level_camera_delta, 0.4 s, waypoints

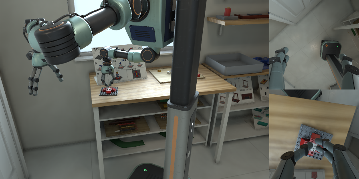R -190 643 1434, 0 100 0, -92 0 -38, 5, tips 0 -11 145, 12 10 146, -12 11 147. L -370 382 853, 0 100 0, 47 0 88, 126, tips 0 75 145, 12 -74 147, -12 -74 147. Base. Camera 717, 0 43 90, 100 1 0

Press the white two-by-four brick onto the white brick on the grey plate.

R515495511502503500519t500488500i500513500m500512500 L500500500500500500500 B500500500
